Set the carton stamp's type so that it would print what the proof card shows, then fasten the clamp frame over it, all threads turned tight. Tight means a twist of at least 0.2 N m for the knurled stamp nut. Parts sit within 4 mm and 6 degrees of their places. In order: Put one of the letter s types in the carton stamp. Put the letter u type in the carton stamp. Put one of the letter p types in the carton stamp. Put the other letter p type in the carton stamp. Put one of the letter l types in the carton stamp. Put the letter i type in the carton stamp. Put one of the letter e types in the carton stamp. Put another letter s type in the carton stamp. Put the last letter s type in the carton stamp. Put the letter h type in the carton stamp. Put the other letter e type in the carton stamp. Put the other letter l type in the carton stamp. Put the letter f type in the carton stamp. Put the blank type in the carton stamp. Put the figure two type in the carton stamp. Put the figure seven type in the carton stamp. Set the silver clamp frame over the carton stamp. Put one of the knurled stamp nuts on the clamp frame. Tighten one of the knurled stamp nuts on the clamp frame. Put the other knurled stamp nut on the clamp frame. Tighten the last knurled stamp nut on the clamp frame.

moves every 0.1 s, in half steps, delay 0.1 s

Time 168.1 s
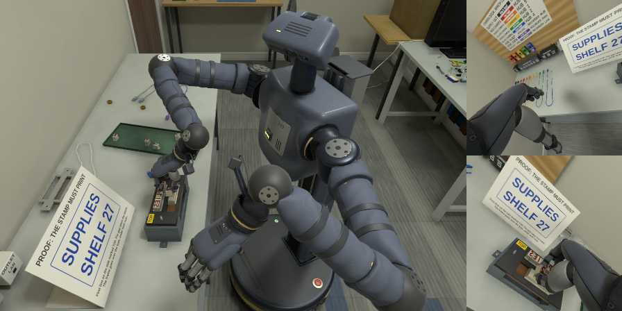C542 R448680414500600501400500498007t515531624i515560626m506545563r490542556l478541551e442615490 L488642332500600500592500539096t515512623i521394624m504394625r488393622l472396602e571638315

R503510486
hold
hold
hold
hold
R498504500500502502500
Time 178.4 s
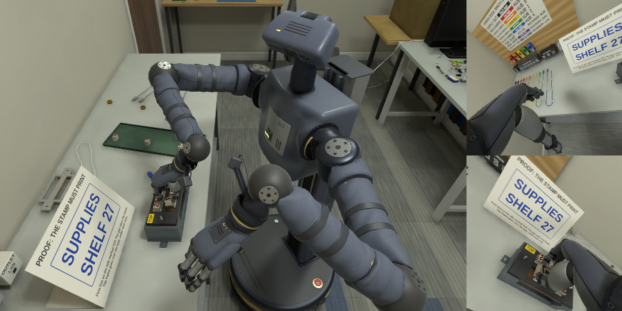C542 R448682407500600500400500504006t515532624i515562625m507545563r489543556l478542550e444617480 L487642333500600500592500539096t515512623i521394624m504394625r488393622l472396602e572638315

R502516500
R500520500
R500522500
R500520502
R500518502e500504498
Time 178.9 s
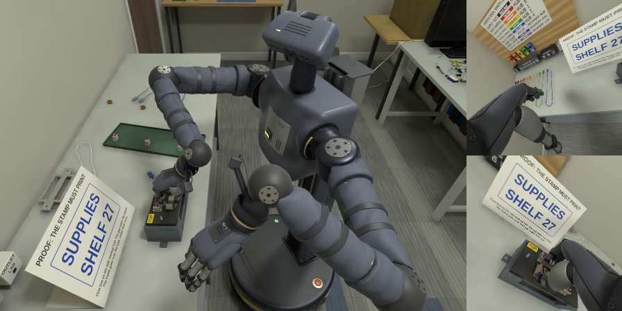C542 R448687407499600500400499505006t515532624i515562625m507545563r489543556l478542550e443620478 L487642332500600500592500539096t515512623i521394624m504394625r488393622l472396602e572638315

R500514500
R500510500
R500508500
hold
hold
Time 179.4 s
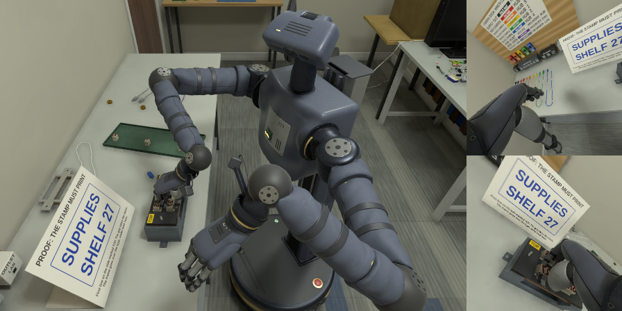C542 R448690407499600500400499505006t515532624i515562625m507545563r489543556l478542550e443621478 L487642332500600500592500539096t515512623i521394624m504394625r488393622l472396602e572638315

hold
Rt501507498i501493498
Rt500499500i500499500
Rt500498500i500501500
Rt500497500i500503500
hold
Ri500502500
Rt500498500m500499504r500500503l501499503
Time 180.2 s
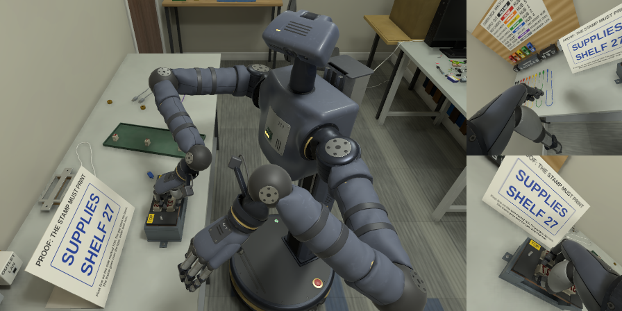C542 R448690407499600500400499505011t515529624i515565625m507545563r489543556l478542550e443621478 L488642332500600500592500539096t515512623i521394624m504394625r488393622l472396602e572638315

Rm500499506r500499504l500499503
R500498500m499500506r500498507l501498506
R500494500m499500503l500499503
R500486500m500500502r500500503
R500474500m500500502r500500502l500500502
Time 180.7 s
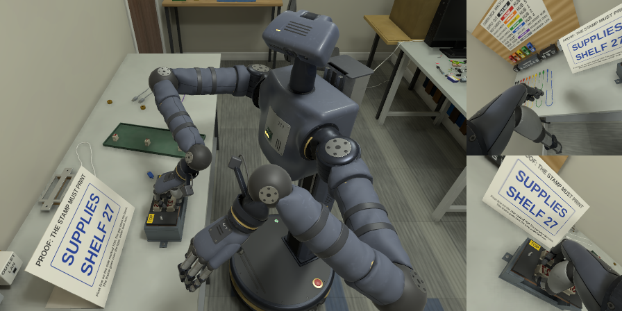C542 R448689407499600500400499505013t515527624i515566625m506544569r490541563l478540556e443621478 L487642332500600500592500539096t515512623i521394624m504394625r488393622l472396602e572638315

R500462500m500500502r500500502
R502452500m500500502
R502460502m500500502r500500502l501500502
R500480502m500500502
Rm500500502
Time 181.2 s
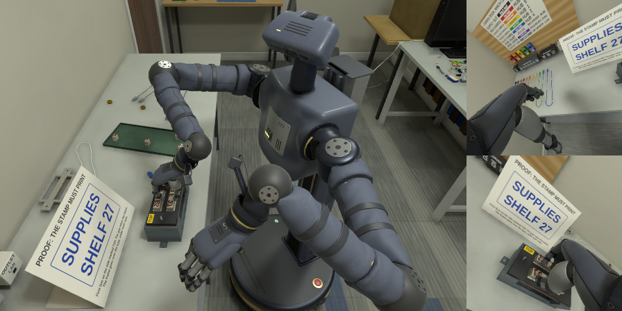C542 R448680407499600500400499505013t515527624i515566625m506543572r490541566l478539559e444616479 L488642333500600500592500539096t515512623i521394624m504394625r488393622l472396602e572638315

Rm500500502 L500500500
hold
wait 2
B500500504
B500500511
B500500520
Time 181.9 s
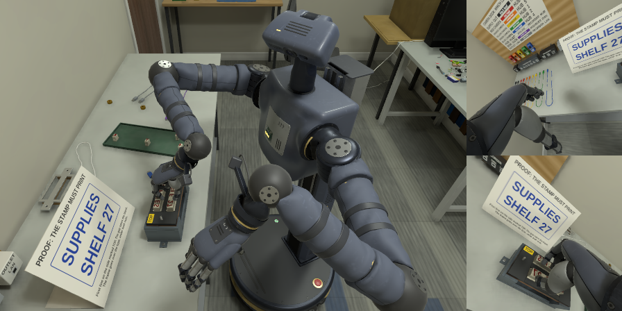C542 R448680407499600500400499505013t515527624i515566625m506543574r490541566l479539559e444616479 L488642332500600500592500540096t515512623i521394624m504394625r488393622l472396602e572638315

R502500498 B500500528
L504500498 B500500536
R502498498 B500500544
B500500551
B500500557
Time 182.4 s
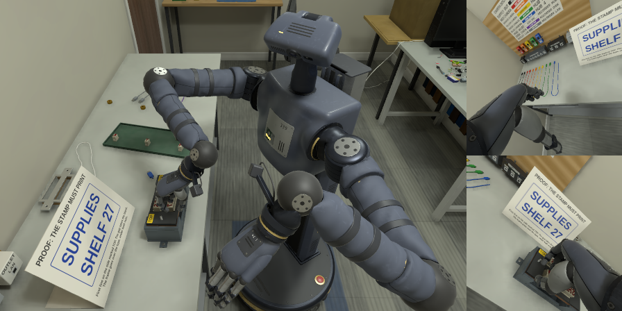C542 R455680395500600500400500494013t515527624i515566625m506543574r490541566l479539559e442616466 L502642325500600500587500550096t515512623i521394624m504394625r488393622l472396602e588637317

R502500500 B500500563
B500500569
R502500500 L502500500 B500500573
B500500577
L502498502 B500500580
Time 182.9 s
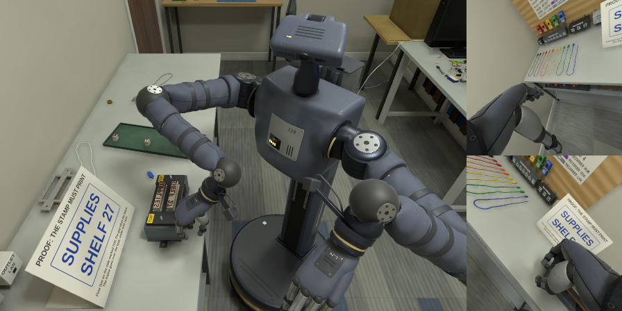C542 R472680371500600500405499470013t515527624i515566625m506543574r490541566l479539559e443616437 L535642315500600500572500569096t515512623i521394624m504394625r488393622l472396602e620637328

B500500582
B500500584
B500500585
B500500585
B500500583
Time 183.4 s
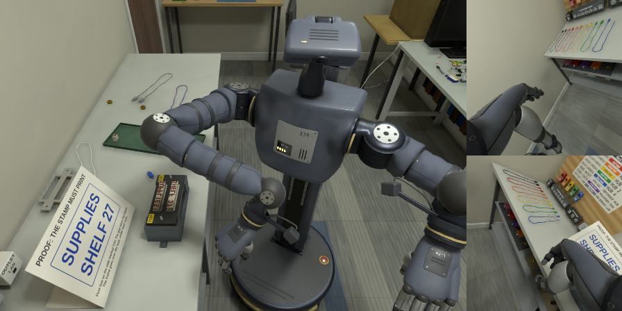C542 R502680348500600500418499443013t515527624i515566625m506543574r490541566l479539559e454616403 L579642314500600500548500588096t515512623i521394624m504394625r488393622l472396602e656637352

B500500582
B500500579
B500500576
L500500500 B500500571
B500500567
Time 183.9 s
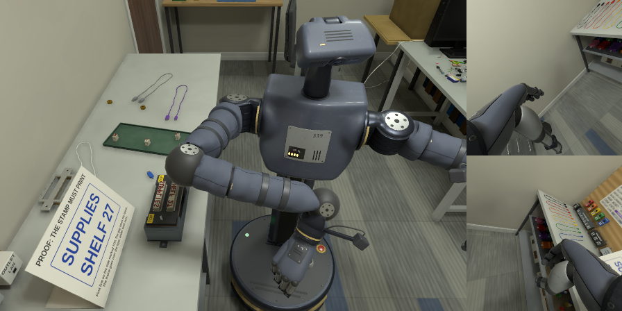C542 R536680336500600500439499421013t515527624i515566625m506543574r490541566l479539559e475616374 L620642326500600500520500598096t515512623i521394624m504394625r488393622l472396602e683637385

B499500561
B499500555
B500500548
R498500500 L496498500 B501500541
B500500533
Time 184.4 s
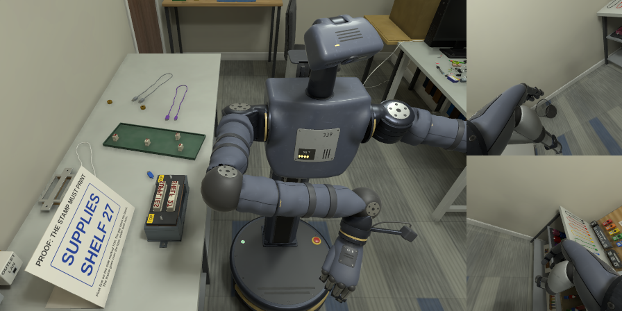C542 R563680334500600499457499410013t515527624i515566625m506543574r490541566l479539559e495616357 L647642342500600500498500600096t515512623i521394624m504394625r488393622l472396602e695637414

B500500525
L498500500 B500500517
R496498500 L498500498 B500500508
B496500502
B485500500
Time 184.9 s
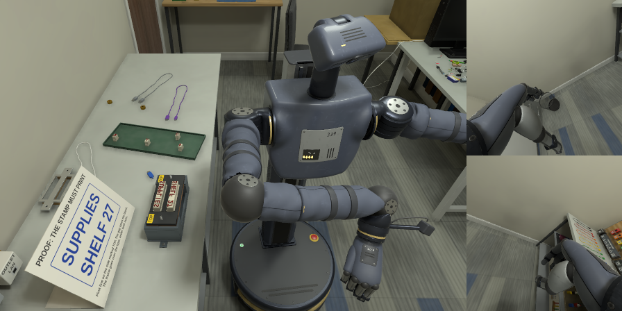C542 R573680335500600499465499406013t515527624i515566625m506543574r490541566l479539559e503616352 L656642350500600500490500599096t515512623i521394624m504394625r488393622l472396602e698637425

B470500500
B457500500
B448500500
B442500500
B440500500
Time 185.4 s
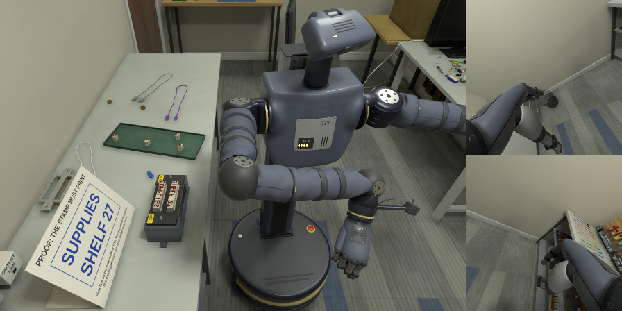C542 R571680352500600500465500406013t515527624i515566625m506543574r490541566l479539559e501616369 L654642366500600500490500599096t515512623i521394624m504394625r488393622l472396602e696638441

R500502498 B442500500
B449500500
B460500500
B473500500
B487500500
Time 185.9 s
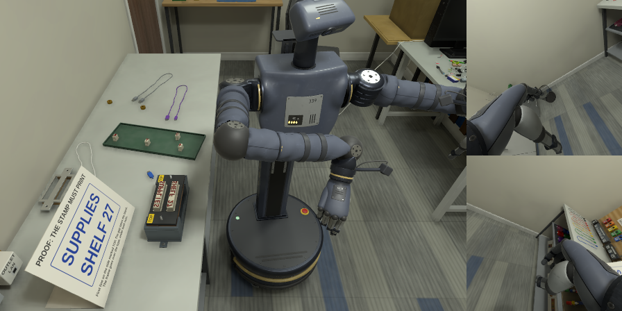C542 R568679380500600499465499406013t515527624i515566625m506543574r490541566l479539559e498616397 L651641396500600500490500599096t515512623i521394624m504394625r488393622l472396602e693638469

B497500494
B501500481
L498500496 B501500466
R494498503 B501500453
R494498503 B500500442
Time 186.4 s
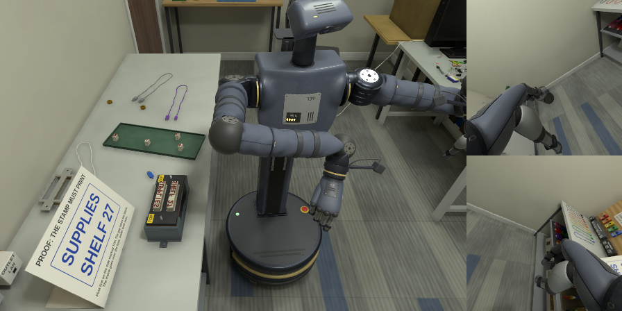C542 R562680382500600500461499408013t515527624i515566625m506543574r490541566l479539559e493616403 L646642393500600500495500600096t515512623i521394624m504394625r488393622l472396602e691638466

L496500498 B500500434
R498500498 B500500428
L498500500 B500500425
B500500424
R498500502 B500500427
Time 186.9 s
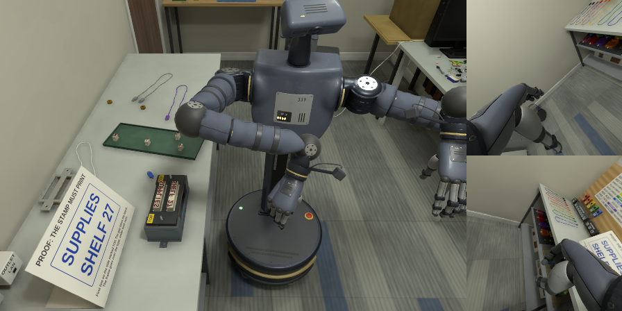C542 R532680384500600500439499420013t515527624i515566625m506543574r490541566l479539559e470616421 L616642374500600500519500598096t515512623i521394624m504394625r488393622l472396602e678638433

Re502492502 B500500433
B500500442
B500500453
R504498500 B500500465
L504500502 B500500479
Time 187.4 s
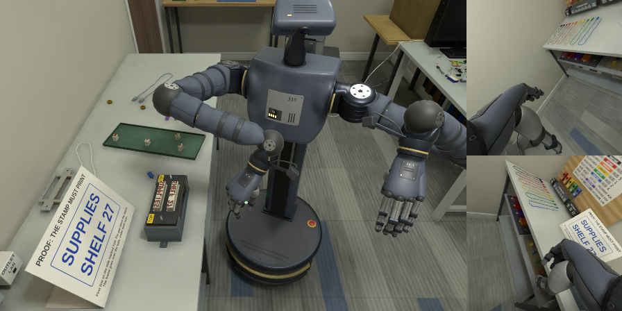C542 R504680393500600500423500437013t515527624i515566625m506543574r490541566l479539559e453615444 L583642364500600500542500591096t515512623i521394624m504394625r488393622l472396602e658638406

hold
R504500500
L504500500
hold
hold
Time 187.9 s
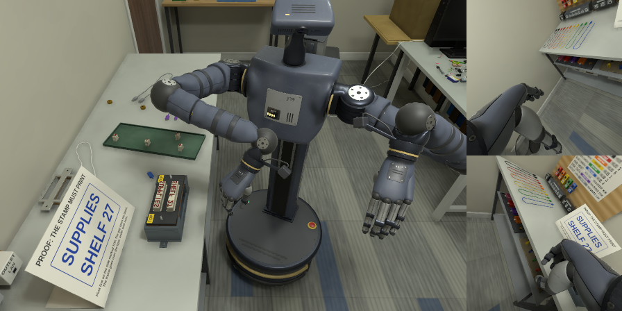C542 R501680395500600500420499440013t515527624i515566625m506543574r490541566l479539559e451615447 L579642363500600500545500589096t515512623i521394624m504394625r488393622l472396602e655638403

hold
Rt500498501i500504501m500500502
Rt500488502i500515502m499502516
Rt500475502i504527502m498520539
Rt501467499i504528499m497548546
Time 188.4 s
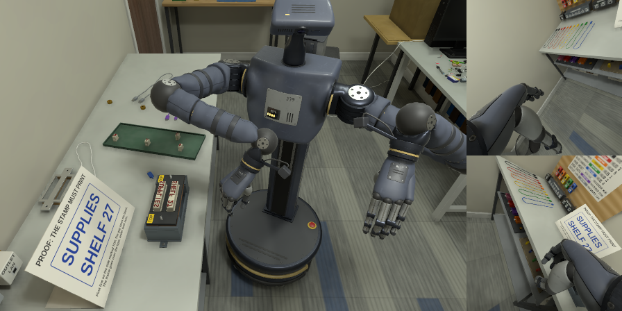C542 R501680395500600500420499440020t514523625i515573627m506543579r490541566l479539559e451615447 L579642363500600500545500589096t515512623i521394624m504394625r488393622l472396602e655638403

Rt501473496i506523496m501557531
Ri505512497m502537510
Rm502520500
hold
Ri501501500
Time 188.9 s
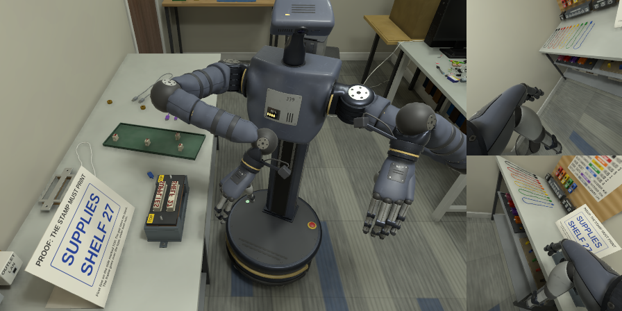C542 R501680395500600500420499440096t515488623i523605625m506602626r490541566l479539559e451615447 L579642363500600500545500589096t515512623i521394624m504394625r488393622l472396602e655638403

hold
hold
R479498512500502500500t500507502i500494501m500495500
R454496526500504500500i500495501
R428496541500506500500i500497500m500495500
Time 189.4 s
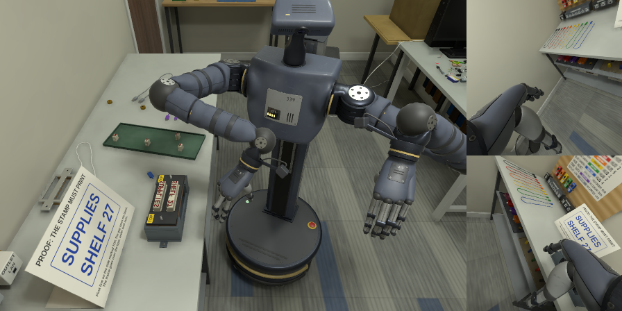C542 R498679396499600500420499440096t515491624i523599626m506604625r490541566l479539559e450615448 L579642363500600500545500589096t515512623i521394624m504394625r488393622l472396602e655638403

R409498553500510500500t500505501i500505499m500499500e428496567
R393500560500512500500t500509501i500504499m500498500r500500498l500500499e422496584
R388500565500512500500t499500500i500504498m500499500r500499500l500499500e421502598
R388500567500512500500t500503500m500496500r500500499e428502607
R386500569502514500500t500495499i501501499m500499500r500500501
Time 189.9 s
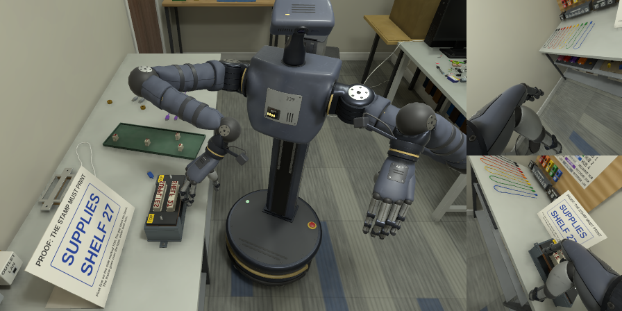C542 R472679411500600499415499448086t515498625i523598627m506600625r490540566l478539559e431615467 L579642363500600500545500589096t515512623i521394624m504394625r488393622l472396602e655638403

R386500565502514500500i501501499
R385500563500514500500i500501499
R383500559500516502500i500501499e467516620
R383500555500516502500i500501499
R382498547500516500500i501506498
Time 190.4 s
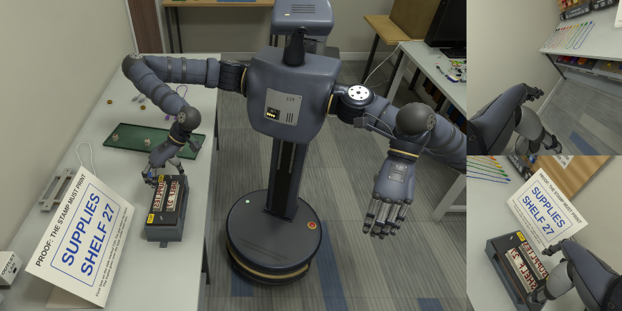C542 R441679428500600499408500460086t515495624i523592628m506599625r490540566l478538559e417619500 L579642363500600500545500589096t515512623i521394624m504394625r488393622l472396602e655638403

R380500545502516500500i500502499
R379500539500516502500i501508497
R379500534500516502500i500502499e504514562
R378500528500516500500i501507497
R378498524500514500500i500502499
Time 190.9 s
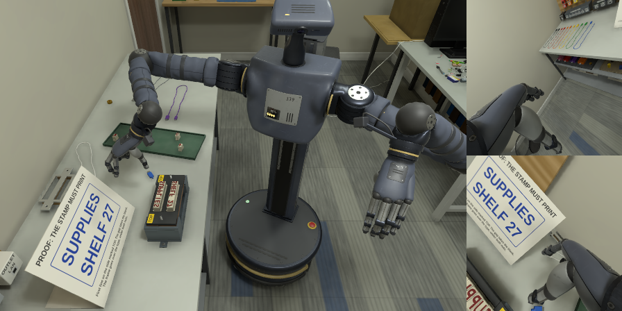C542 R409679438500600500404500474086t515495624i523592628m506599625r490540566l478538559e415625523 L579642363500600500545500589096t515512623i521394624m504394625r488393622l472396602e655638403

R377500520500514502500i500502499
R375500516500516502500i500507498
R375500512500516502500
R374500508498514502500e498490478
R376504508498514502500
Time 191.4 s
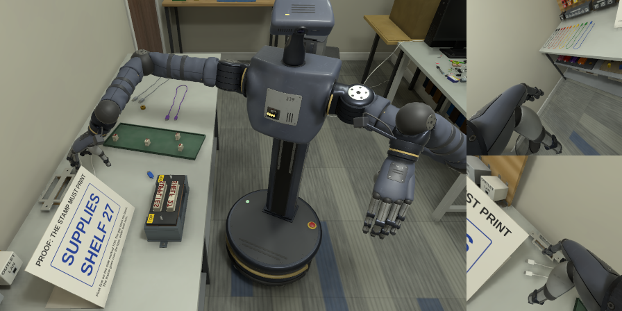C542 R375679443501600500401501487087t515495624i523595627m506599625r490540566l478538559e416627527 L579642363500600500545500589096t515512623i521394624m504394625r488393622l472396602e655638403

R376508510498514502500i500501499
R380526509500514502500i500501499
R388542509500512502500
R414564508500510502500i501502499
R442578505498510502500i501502499
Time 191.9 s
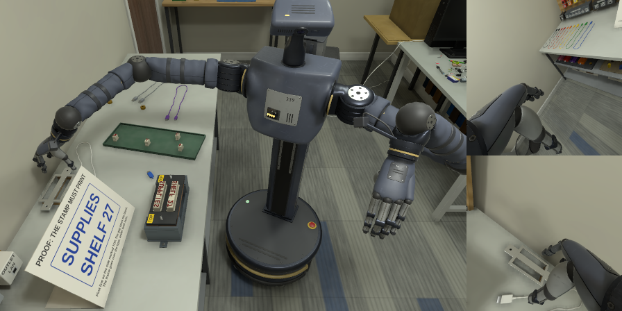C542 R344686447501600500400501499086t515495624i523592628m506599625r490540566l478538559e415627515 L579642363500600500545500589096t515512623i521394624m504394625r488393622l472396602e655638403

R470572501i501508497
R490554497498504502500e500518476
R502530496e499504484
Re497502494
Ri500502499
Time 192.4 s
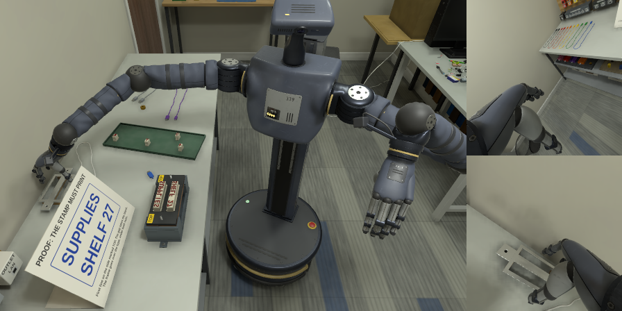C542 R338700447500600500400500503087t515495624i523595627m506599625r490540566l478538559e415633506 L579642363500600500545500589096t515512623i521394624m504394625r488393622l472396602e655638403

hold
Ri500502499
Ri500502499
Ri501507497
hold
R500500500t500495499i501512497m500505500
R500506500t500493499i500512497m500507500
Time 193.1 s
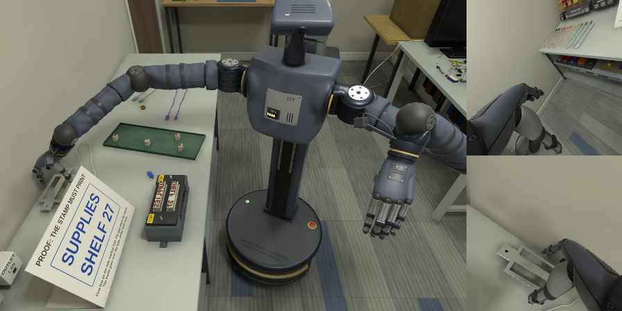C542 R338700447500600500400500503087t515495624i524594628m506599625r490540566l478538559e415633506 L579642363500600500545500589096t515512623i521394624m504394625r488393622l472396602e655638403

R500510500
R500512498
R500512498
R500512498
R500510500
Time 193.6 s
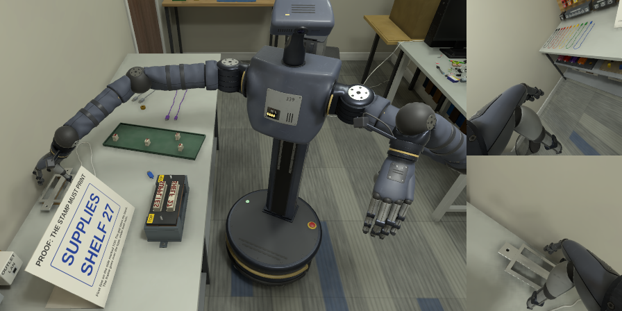C542 R338703447500600500400500503096t515488623i523604625m506606625r490540566l478538559e415634506 L579642363500600500545500589096t515512623i521394624m504394625r488393622l472396602e655638403

R500510500
R500512500
R500512500
R500512500
R500510500
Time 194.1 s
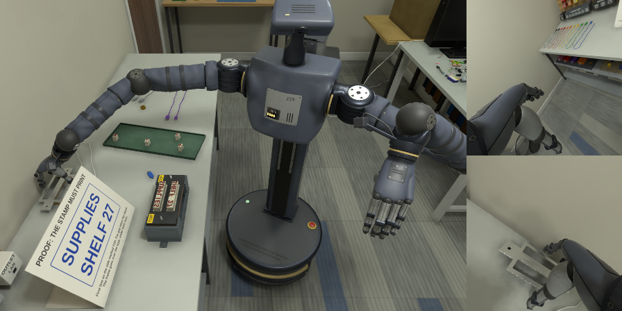C542 R338706447500600500400500503096t515488623i523604625m506606625r490540566l478538559e415635505 L579642363500600500545500589096t515512623i521394624m504394625r488393622l472396602e655638403

R500510500
R500512502
R500512502
R500512500
R500508500
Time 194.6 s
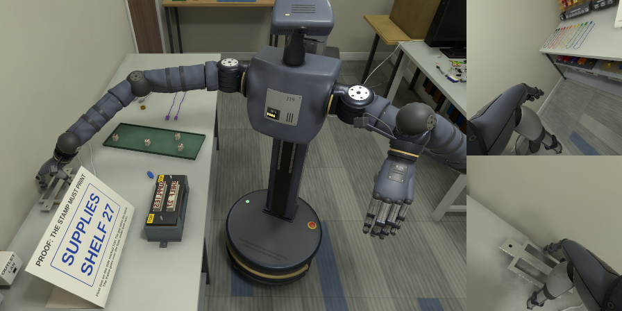C542 R338709447500600500400500503096t515488623i523604625m506606625r490540566l478538559e415637504 L579642363500600500545500589096t515512623i521394624m504394625r488393622l472396602e655638403

hold
R500500500
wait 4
Rt500510501i500495500m500495500
hold
Rt500508501i500501500m500495500
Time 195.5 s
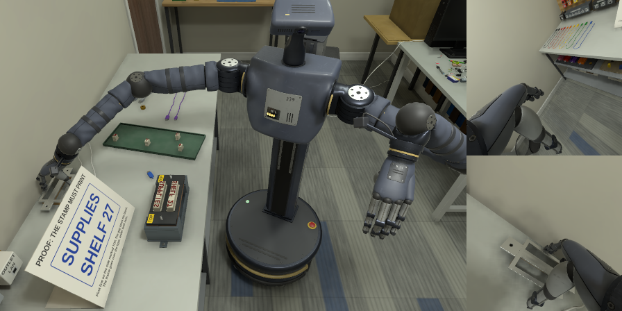C542 R338710447500600500400500503096t515490624i523603625m506605625r490540566l478538559e415637503 L579642363500600500545500589096t515512623i521394624m504394625r488393622l472396602e655638403

Rt500506500m500495500
Rt500506500m500495500
Rt500505500m500495500
Rt500506500m500495500
Rt500501500m500499500
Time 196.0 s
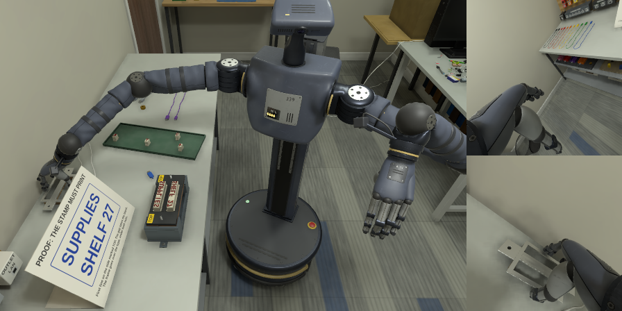C542 R338710446500600500400500503081t515503624i523602625m506596625r490540566l478538559e415637503 L579642363500600500545500589096t515512623i521394624m504394625r488393622l472396602e655638403

Rt500508500i500498500m500497500r500500499
Rt501517500i500494502m500492500r500500497l501501498
Rt501525499i500490503m500487500l501501497
Rr500500497
Rt500523498i500492501m500485499r500500497l501500498
Rr500500497l501500498
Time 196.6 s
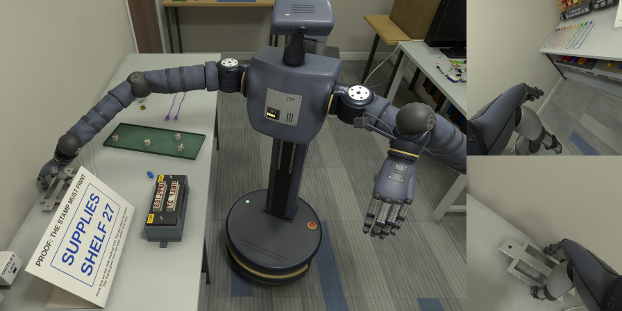C542 R338710447500600500400500503076t515506625i523598627m506596625r490540563l479539557e415637503 L579642363500600500545500589096t515512623i521394624m504394625r488393622l472396602e655638403

Rt501524498r500500497l500500498
Rr500501497l500500498
hold
R500494500i500494501r500501497l500501498
R500474500
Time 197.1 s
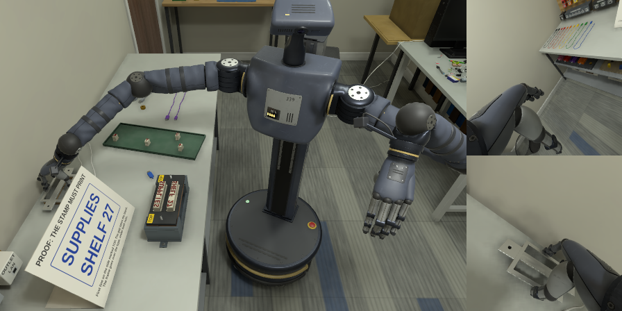C542 R338710447500600499400500503076t515505625i523597627m506595625r490541559l479539554e415637504 L579642363500600500545500589096t515512623i521394624m504394625r488393622l472396602e655638403

R504448504
R515420515t501525498i499495501r500501499l500501499e496462541
R533408529e499458570
R559416551e504468602
R581436569
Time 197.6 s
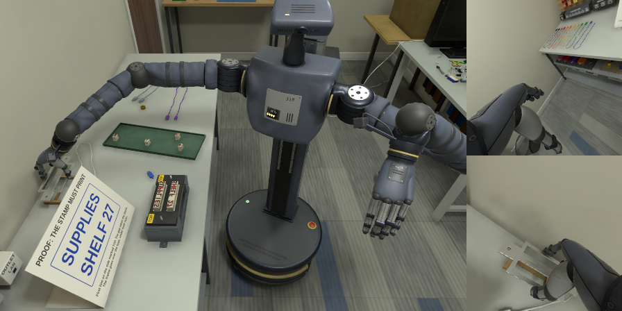C542 R341695449499600500400499503075t515505625i523596627m506595625r490542557l478541552e414630513 L579642363500600500545500589096t515512623i521394624m504394625r488393622l472396602e655638403

R595454573502500498500
R605464568
R614470556
R621474545
R625482530
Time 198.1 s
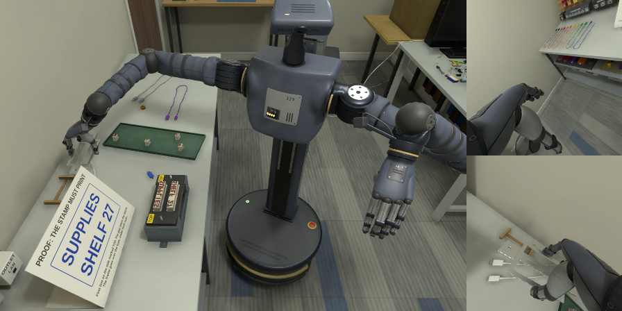C542 R367682467499600500400499503075t515505625i523596627m506595625r490542557l478541551e420633543 L579642363500600500545500589096t515512623i521394624m504394625r488393622l472396602e655638403

R628488518
R631494502
R629498488
R628500472
R622500454
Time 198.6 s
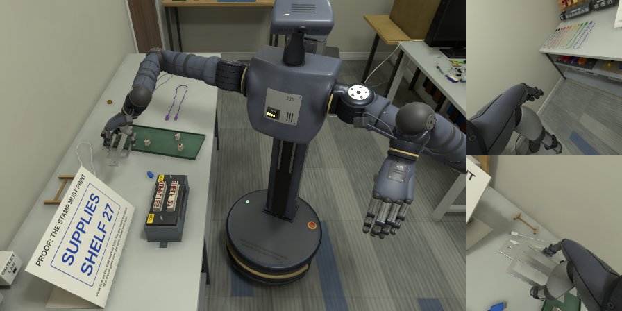C542 R400679470499600499400499503075t515505625i523596627m506595625r490542557l478541551e423635551 L579642363500600500545500589096t515512623i521394624m504394625r488393622l472396602e655638403

R612500433e464454393
R598502414
R583500400
R572502391
R561500384
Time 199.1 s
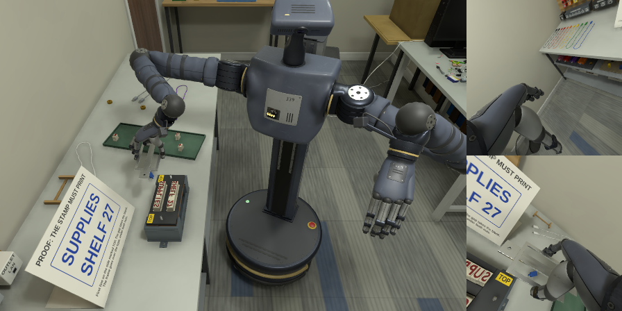C542 R428679452499600500400499503075t515505625i523596627m506595625r490542557l478541551e415624521 L579642363500600500545500589096t515512623i521394624m504394625r488393622l472396602e655638403

R553502382e521472357
R548508389e530478373
R540516408e535474398
R525526443e526484435
R512528475
